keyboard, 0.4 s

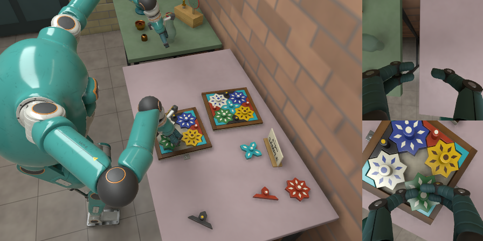R -30 864 624, 26 95 19, 77 -9 -63, 10, tips 0 -16 131, 12 4 127, -12 17 132. L -65 777 1120, 28 94 19, 24 12 -96, 30, tips 0 24 129, 12 -23 131, -12 -23 130. Camera 1742, 1 77 63, 100 -1 0

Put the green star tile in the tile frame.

R> f9 x9 L> x1
